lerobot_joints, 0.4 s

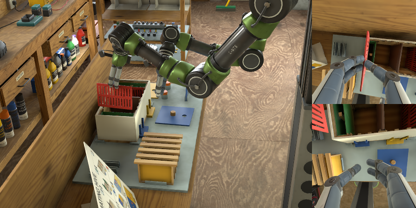R joints -2 0 111 46 -95 99, 492 -112 205, 17 11 -98, 1 -99 -11, 13, tips 0 -16 146, 12 14 147, -12 14 146. L joints -20 29 86 27 -90 111, 651 -11 287, 25 11 -96, 2 -99 -11, 0, tips 0 8 144, 12 -7 146, -12 -8 146. Torso joints 825. Base. Camera 197 1521 1089, 16 -85 -49, -99 -16 -4
{"right_j1.pos": -2.1, "right_j2.pos": -0.1, "right_j3.pos": 110.7, "right_j4.pos": 46.1, "right_j5.pos": -95.3, "right_j6.pos": 99.3, "right_grip.pos": 10, "right_thumb_x.pos": 0.0, "right_thumb_y.pos": -15.8, "right_thumb_z.pos": 145.8, "right_index_x.pos": 11.5, "right_index_y.pos": 14.2, "right_index_z.pos": 146.6, "right_middle_x.pos": -11.5, "right_middle_y.pos": 14.1, "right_middle_z.pos": 146.2, "left_j1.pos": -20.0, "left_j2.pos": 29.5, "left_j3.pos": 85.8, "left_j4.pos": 26.8, "left_j5.pos": -89.8, "left_j6.pos": 111.1, "left_grip.pos": 0, "left_thumb_x.pos": 0.0, "left_thumb_y.pos": 8.3, "left_thumb_z.pos": 144.5, "left_index_x.pos": 11.5, "left_index_y.pos": -7.2, "left_index_z.pos": 146.1, "left_middle_x.pos": -11.5, "left_middle_y.pos": -7.6, "left_middle_z.pos": 145.9, "t1.pos": 824.7, "forward.pos": 0.0, "left.pos": 0.0, "turn_left.pos": 0.0}

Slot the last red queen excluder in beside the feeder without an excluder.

{"right_j1.pos": -4.6, "right_j2.pos": -2.1, "right_j3.pos": 113.0, "right_j4.pos": 48.0, "right_j5.pos": -95.1, "right_j6.pos": 102.4, "right_grip.pos": 10, "right_thumb_x.pos": 0.0, "right_thumb_y.pos": -15.8, "right_thumb_z.pos": 145.9, "right_index_x.pos": 11.5, "right_index_y.pos": 14.0, "right_index_z.pos": 146.5, "right_middle_x.pos": -11.5, "right_middle_y.pos": 14.3, "right_middle_z.pos": 146.1, "left_j1.pos": -24.8, "left_j2.pos": 30.7, "left_j3.pos": 82.4, "left_j4.pos": 24.7, "left_j5.pos": -84.5, "left_j6.pos": 113.4, "left_grip.pos": 0, "left_thumb_x.pos": 0.0, "left_thumb_y.pos": -5.2, "left_thumb_z.pos": 137.6, "left_index_x.pos": 11.5, "left_index_y.pos": 3.3, "left_index_z.pos": 141.3, "left_middle_x.pos": -11.5, "left_middle_y.pos": 2.6, "left_middle_z.pos": 141.6, "t1.pos": 824.7, "forward.pos": 0.0, "left.pos": 0.1, "turn_left.pos": 0.0}
